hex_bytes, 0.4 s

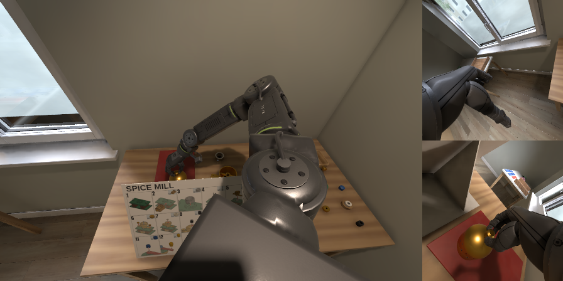R -150 618 406, 0 100 0, -95 0 -32, 13, tips 13 28 103, 20 54 105, 5 54 104, -8 34 52, -18 33 46. L -468 196 -60, 0 100 0, 85 0 -52, 81, tips 13 10 103, 18 -89 104, 3 -90 105, -11 -90 102, -24 -88 86. Base. Head -59 46. Camera 1583, 0 72 70, 100 0 0

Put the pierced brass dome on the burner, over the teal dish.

8004FB5438007FD934FFF8088148017F97F07FA7F87E58008018057E58017FE7F37FC802800800800800000800800800800800800800800800800800800800800800800800800800800
